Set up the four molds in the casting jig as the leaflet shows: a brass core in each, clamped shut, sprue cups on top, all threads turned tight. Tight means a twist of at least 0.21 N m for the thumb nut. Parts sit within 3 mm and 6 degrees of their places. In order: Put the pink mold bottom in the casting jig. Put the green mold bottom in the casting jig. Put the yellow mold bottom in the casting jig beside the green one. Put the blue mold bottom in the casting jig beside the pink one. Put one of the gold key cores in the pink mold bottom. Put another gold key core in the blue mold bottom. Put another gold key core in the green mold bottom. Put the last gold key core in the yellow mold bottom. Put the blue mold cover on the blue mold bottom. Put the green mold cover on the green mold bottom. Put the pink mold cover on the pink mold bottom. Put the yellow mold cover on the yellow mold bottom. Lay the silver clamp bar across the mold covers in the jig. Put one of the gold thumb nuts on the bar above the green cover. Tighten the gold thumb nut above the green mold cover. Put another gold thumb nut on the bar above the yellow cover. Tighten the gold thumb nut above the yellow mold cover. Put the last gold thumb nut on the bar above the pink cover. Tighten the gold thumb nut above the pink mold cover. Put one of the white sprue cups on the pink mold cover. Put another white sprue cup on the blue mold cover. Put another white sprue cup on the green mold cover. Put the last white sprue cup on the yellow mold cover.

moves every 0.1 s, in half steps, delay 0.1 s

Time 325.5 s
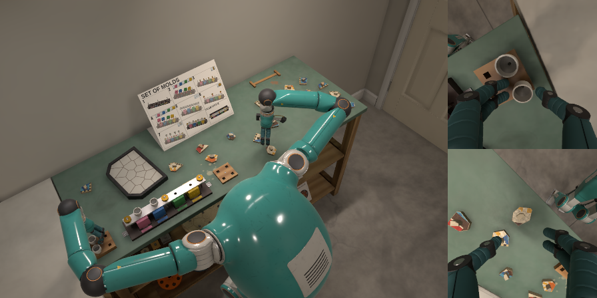C549 R526806531500600500482500402067t500457645i512542647m488542647e600761524 L346822417500600500400500494035t500526646i512474647m488474647e386763353

Lt500496499i500503499m500502499
Lt500496498i500503498m500503498
Lt500492496i500506497m500505497
Lt500491497i500507498m500507498
Li500507498
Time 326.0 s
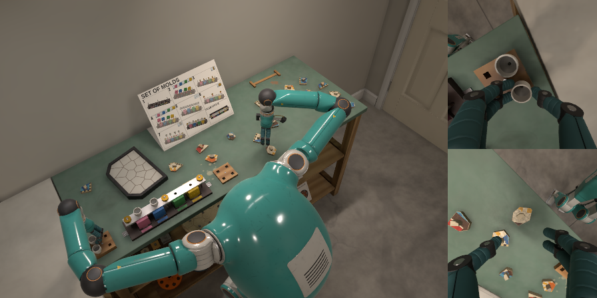C549 R526806531500600500482500402067t500457645i512542647m488542647e600761524 L346822417500600500400500494024t500521645i512480647m488480646e386763353

hold
hold
L500478500
L500452500
L502422502500506500500
L507402503500514500500
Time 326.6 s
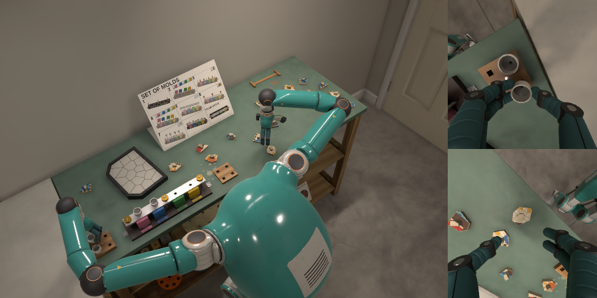C549 R526806531500600500482500402067t500457645i512542647m488542647e600761524 L346814417500600500400500494024t500521645i512480647m488480646e386761354

L523404512500518500500
L542422524500518500500
L567450542498520500500e499478516
L590476554498520500500e497486517
L601490557500520500500e494496522
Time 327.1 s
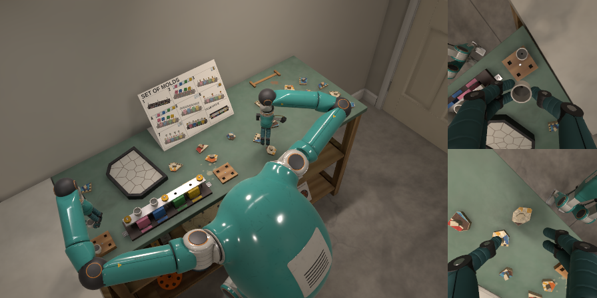C549 R526806531500600500482500402067t500457645i512542647m488542647e600761524 L358794424499600500401499512024t500521645i512480647m488480646e386755358

L603500559500522498500e492498530
L601500559500522498500
L602500561500520498500
L602502561502522498500
L601502559502522498500
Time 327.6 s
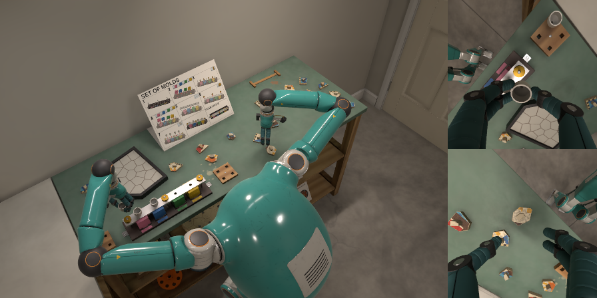C549 R526806531500600500482500402067t500457645i512542647m488542647e600761524 L387793440499600499405499532024t500521645i512480647m488480646e383755371

L601500557500522498500
L601500559500522500500
L604502561500520500500e504492593
L601504557500520498500e512488593
L583514549500518498500
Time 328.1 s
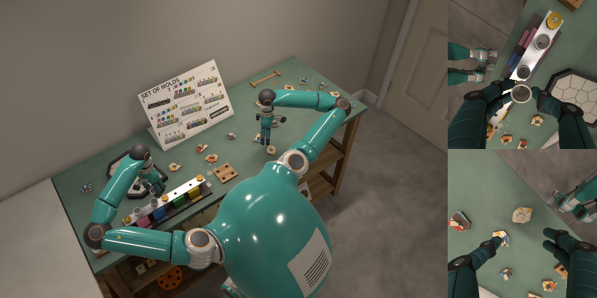C549 R526806532500600500482500402067t500457645i512542647m488542647e600761524 L416793457499600499414500551024t500521645i512480647m488480646e383753395

L565526538502516500500
L534536520
L511540506
L500526500500502498500
hold
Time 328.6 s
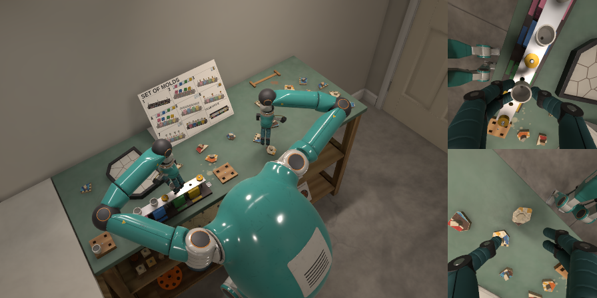C549 R526806531500600500482500402067t500457645i512542647m488542647e600761524 L427802463499600500419500558024t500521645i512480647m488480646e385757404

hold
hold
L498502500
L498506502500500498500
L499508504497500496500
L498510502497500495500
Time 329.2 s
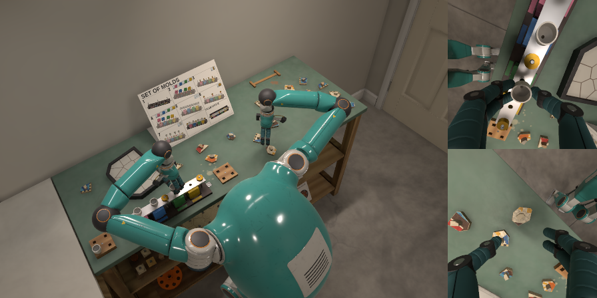C549 R526806531500600500482500402067t500457645i512542647m488542647e600761524 L427803464501600499419501559024t500521645i512480647m488480646e384758404

L498510502497500496500
L498508500
L498508500
L500510500
L500510500
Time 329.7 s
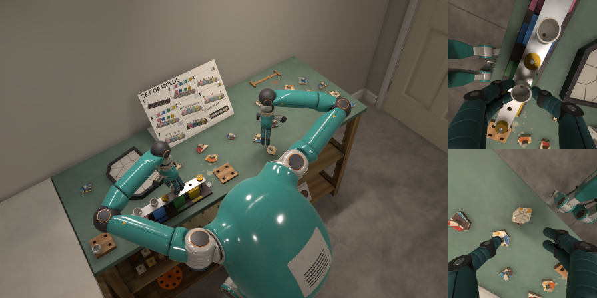C549 R527806531500600500482500402067t500457645i512542647m488542647e600761524 L427805464503600498419504559024t500521645i512480647m488480646e384760404

L500508500
L500508500
L500510500
L500510500
L500508500
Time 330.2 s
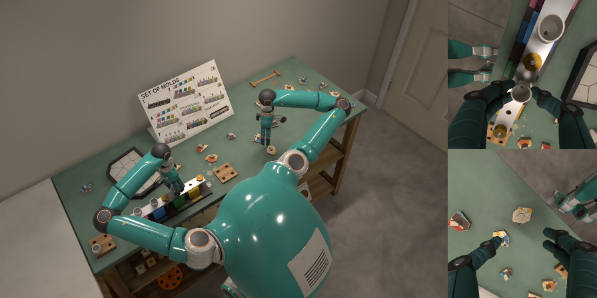C549 R526806531500600500482500402067t500457645i512542647m488542647e600761524 L427808464503600498419504559024t500521645i512480647m488480646e384761404

L500506500
hold
L500500500
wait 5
Lt500493498i500506499m500505499
Lt500498500i500502500m500502500
Lt500501500i500499500m500499500
Lt500502500i500498500m500498500
Lt500503500i500497500m500497500
Lt500504500i500496500m500496500
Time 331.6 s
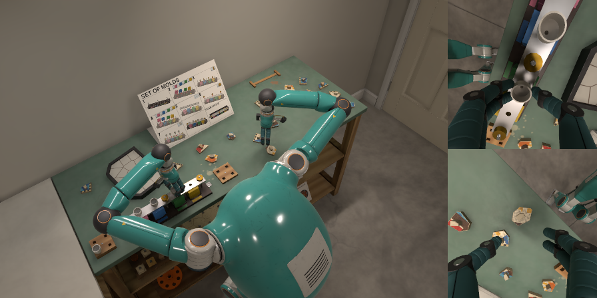C549 R526806531500600500482500402067t500457645i512542647m488542647e600761524 L427808464503600498419504559027t500523646i512478647m488478647e384761404

Lt500507500i500493500m500493500
hold
hold
hold
hold
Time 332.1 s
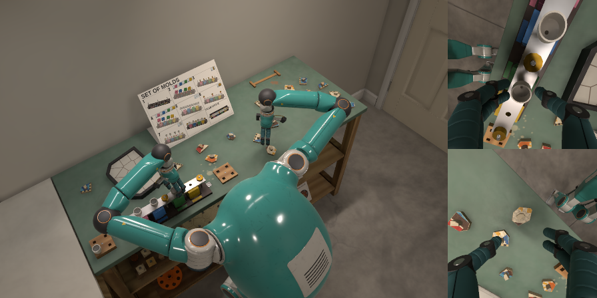C549 R526806531500600500482500402067t500457645i512542647m488542647e600761524 L427809464503600498419504559042t500530646i512471647m488471647e384761404

hold
L500476500
L498452498
L483448487
L464456471
L437476449500502500500
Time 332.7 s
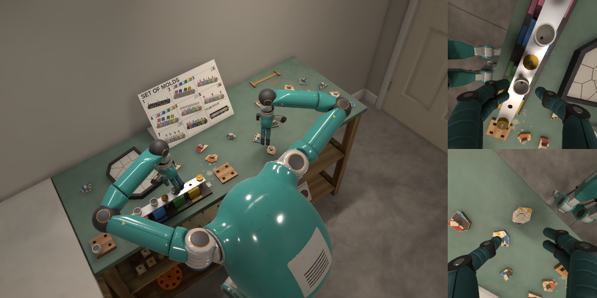C549 R527806532500600500482500402067t500457645i512542647m488542647e600761524 L424799462503600498419503559042t500530646i512471647m488471647e384757400

L413496434500504500500
L403506423500504502500
L403506423
L401504422500502502500
L401504424500504502500e517496401
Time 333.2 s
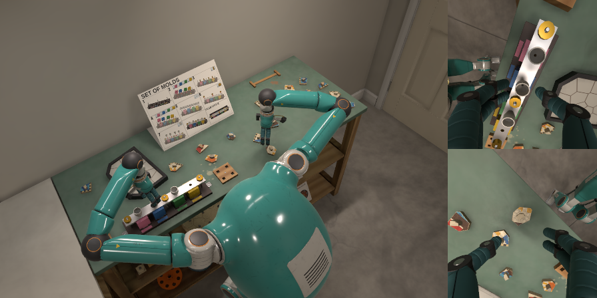C549 R526806531500600500482500402067t500457645i512542647m488542647e600761524 L400798443502600499421502561042t500530646i512471647m488471647e382759370

L399506422500504502500e523492410
L399506422e525492422
L401504422500504502500
L401506424
L404506425500504502500
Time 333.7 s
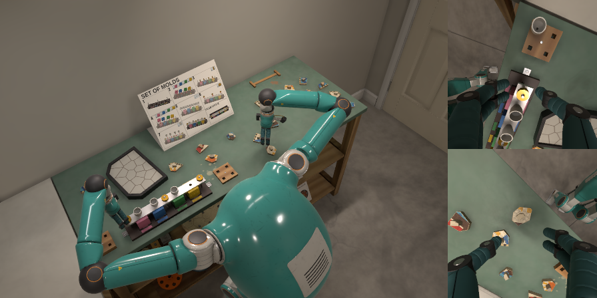C549 R526806531500600500482500402067t500457645i512542647m488542647e600761524 L372800421501600499423501564042t500530646i512471647m488471647e389757349

L411510430
L435528448500502502500
L459550467500502502500
L481558485
L493554497
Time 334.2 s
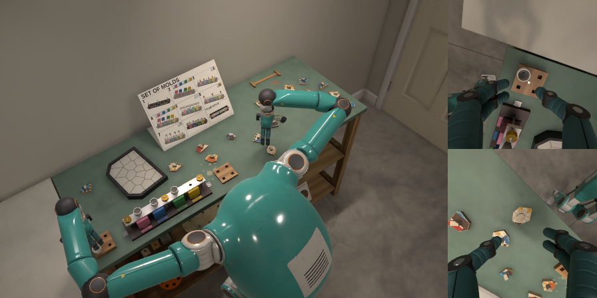C549 R526806531500600500482500402067t500457645i512542647m488542647e600761524 L353808407501600500424501565042t500530646i512471647m488471647e392758343

L500532502500500502500
L502510502
hold
hold
L500516498
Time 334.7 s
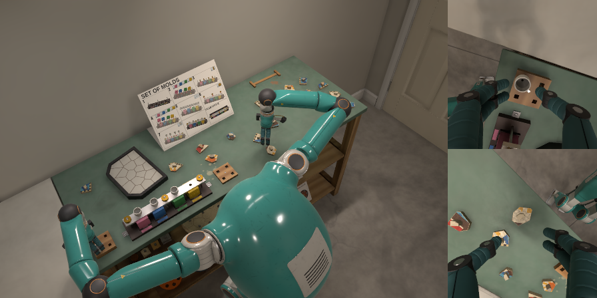C549 R527806531500600500482500402067t500457645i512542647m488542647e600761524 L353814407500600500424500565042t500530646i512471647m488471647e392759343

L498530498
L498536500
L500532500
L500520500
hold
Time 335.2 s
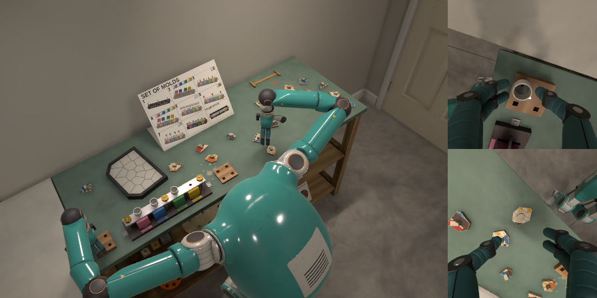C549 R526806531500600500482500402067t500457645i512542647m488542647e600761524 L353821407500600500424500565042t500530646i512471647m488471647e391760343

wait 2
Lt500491500i500510500m500509500
Lt500488500i500513500m500513500
Lt500488500i500513500m500513500
Lt500494500i500502499m500505500
Lt500496498i500503498m500502498
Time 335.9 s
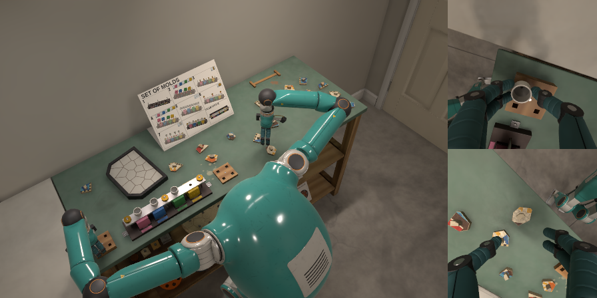C549 R526806531500600500482500402067t500457645i512542647m488542647e600761524 L353822407500600500424500565025t500522647i512480648m488480648e391760343

Lt500493496i500505497m500504497
Lt500491496i500507497m500506497
Lt500492497
Lt500491497i500507498m500507498
hold
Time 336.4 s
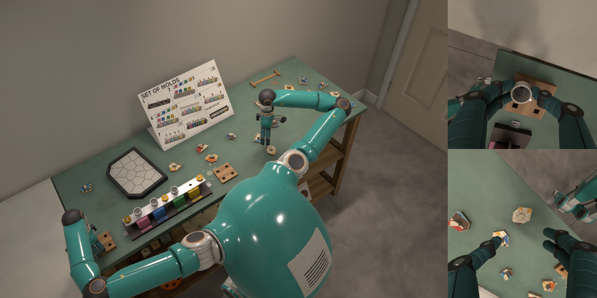C549 R526806531500600500482500402067t500457645i512542647m488542647e600761524 L353822407500600500424500565024t500521645i512480646m488480646e391760343

hold
L500478500
L502450500
L502418502
L507398505
L524402518500498500500
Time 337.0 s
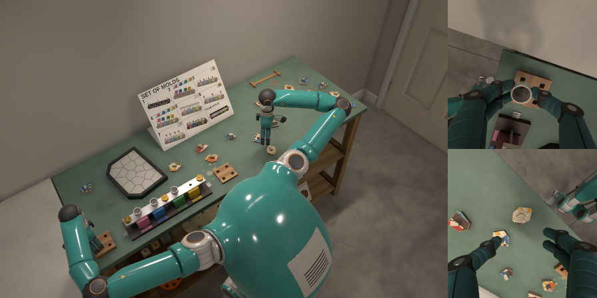C549 R526806531500600500482500402067t500457645i512542647m488542647e600761524 L353808407500600500424500565024t500521645i512480646m488480646e392757344

L545424534e492484522
L569454552498498500500
L589480566
L596494571500498498500
L596498573502496498500
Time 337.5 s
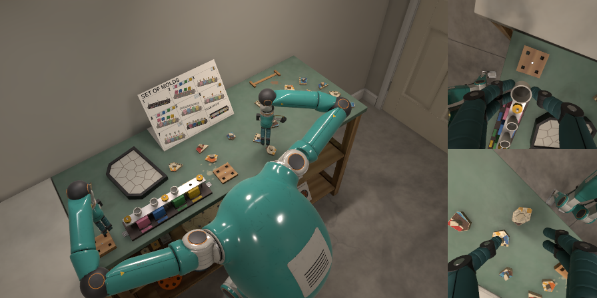C549 R527806531500600500482500402067t500457645i512542647m488542647e600761524 L371793420499600500423499564024t500521645i512480646m488480646e388756352

L596502575e478502562
L598500574500498498500e478498574
L598500574500498500500e480498584
L598500574500498500500e484498593
L598500572500496498500e489498600
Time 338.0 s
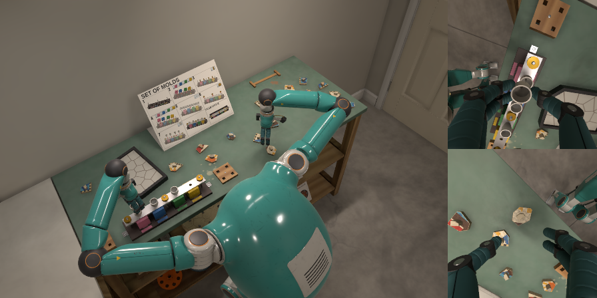C549 R526806531500600500482500402067t500457645i512542647m488542647e600761524 L398793441499600500422499562024t500521645i512480646m488480646e382756374

L598500574e499484600
L598502574e512470602
L598500572502498500500e518476602
L598500572502496500500e527480607
L594504571
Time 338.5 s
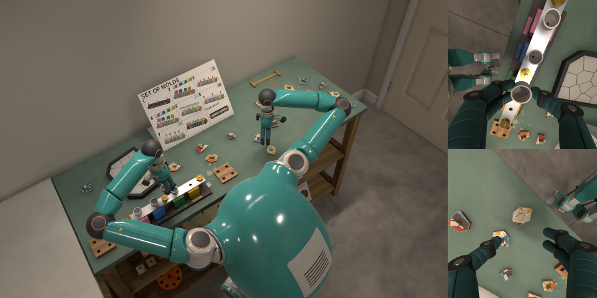C549 R526806531500600500482500402067t500457645i512542647m488542647e600761524 L426793461499600500420499560024t500521645i512480646m488480646e386750404

L581512561
L565524548502498498500
L534536528
L510542510
L500528500
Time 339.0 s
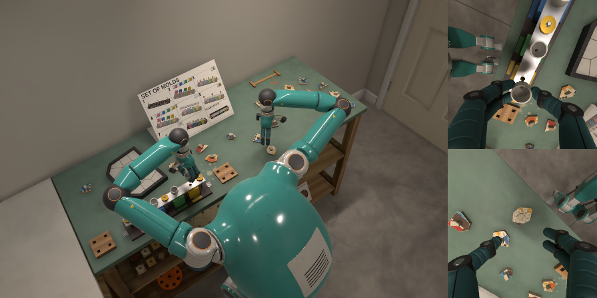C549 R527806532500600500482500402067t500457645i512542647m488542647e600761524 L443800474500600500419500559024t500521645i512480646m488480646e392752420

hold
hold
hold
hold
L498504500
L498508502498500498500
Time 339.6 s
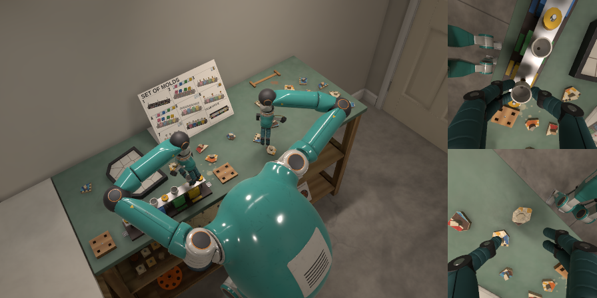C549 R526806531500600500482500402067t500457645i512542647m488542647e600761524 L443802474500600500419500559024t500521645i512480646m488480646e392753419

L496510503495500497500
L496510503495500497500
L498510500
L500510500
L500510500
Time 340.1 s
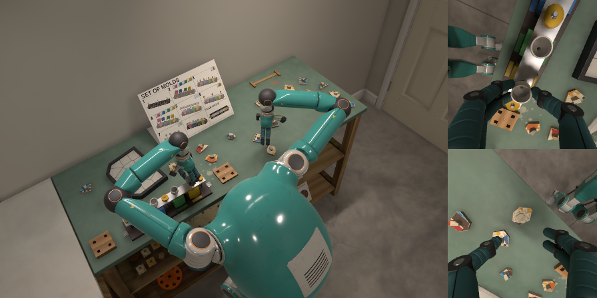C549 R526806531500600500482500402067t500457645i512542647m488542647e600761524 L442805474502600497419503559024t500521645i512480646m488480646e392755420

L500510500
L500510500
L500510500
L500508500
L500508500
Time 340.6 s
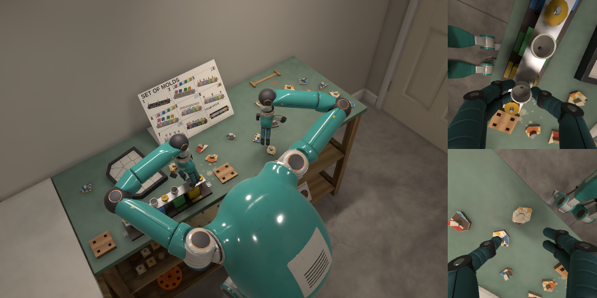C549 R526806531500600500482500402067t500457645i512542647m488542647e600761524 L442808474502600497419503559024t500521645i512480646m488480646e391757420

L500508500
L500508500
L500506500
L500500500
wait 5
Li500506499
Lt500496499i500503499m500503499
Lt500501500i500500499m500499500
Lt500502500i500498500m500498500
Lt500503500i500497500m500497500
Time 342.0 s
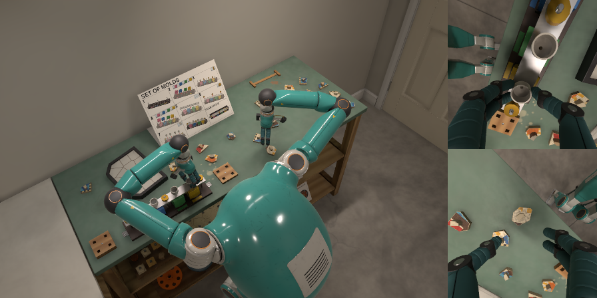C549 R526806531500600500482500402067t500457645i512542647m488542647e600761524 L442809474502600497419503559027t500523645i512478646m488478646e391757420

Lt500504500i500496500m500496500
Lt500506500i500493500m500494500
hold
Lt500504500
Lm500498500
hold
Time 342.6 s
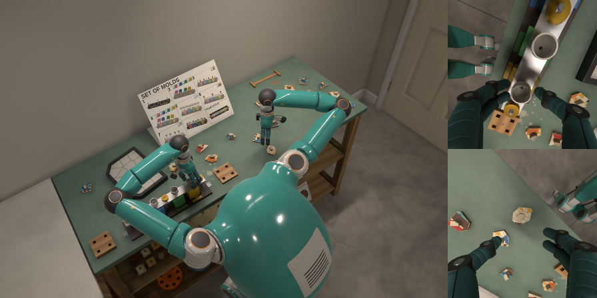C549 R526806531500600500482500402067t500457645i512542647m488542647e600761524 L442809474502600497419503559041t500530645i512471646m488471646e391757420

hold
L500482500
L498460498
L492434489
L486416480
L481408475
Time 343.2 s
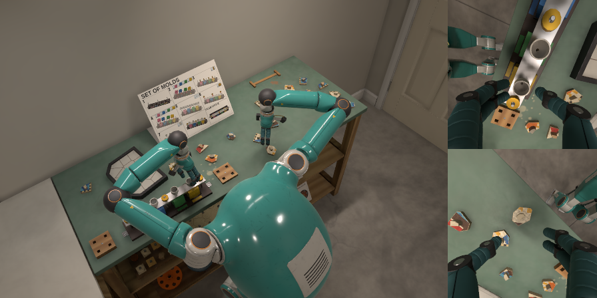C549 R526806532500600500482500402067t500457645i512542647m488542647e600761524 L441798472502600498419503559041t500530645i512471646m488471646e392750417

L479412476e507438462
L484430481e508444466
L489452488e506468480
L495478495
L498494498
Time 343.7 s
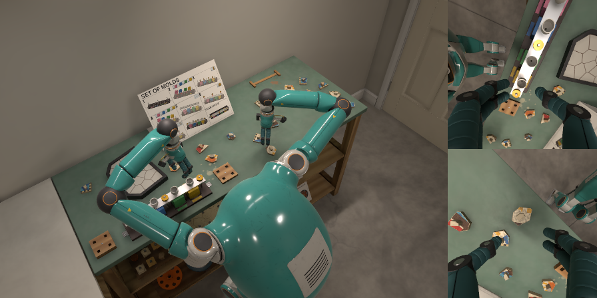C549 R527806531500600500482500402067t500457645i512542647m488542647e600762524 L437779467502600498419503559041t500530645i512471646m488471646e393740410

hold
hold
hold
hold
hold
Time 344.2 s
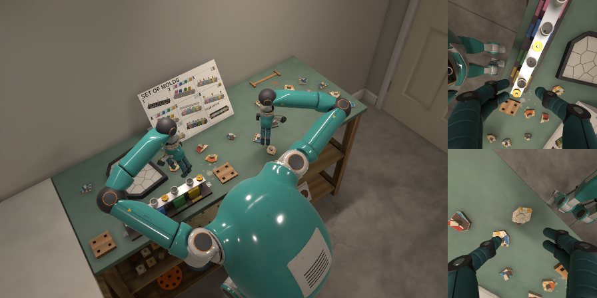C549 R526806531500600500482500402067t500457645i512542647m488542647e600762524 L437779467502600497419503559041t500530645i512471646m488471646e393740410

hold
hold
hold
hold
hold
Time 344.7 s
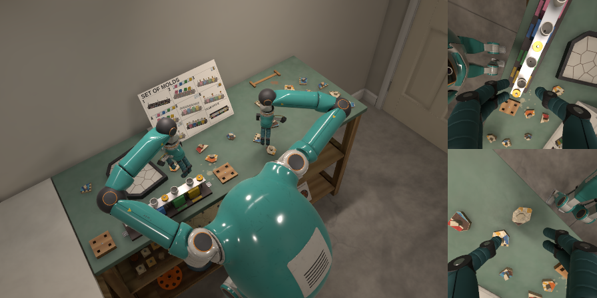C549 R526806531500600500482500402067t500457645i512542647m488542647e600762524 L437779467502600497419503559041t500530645i512471646m488471646e393740410

done
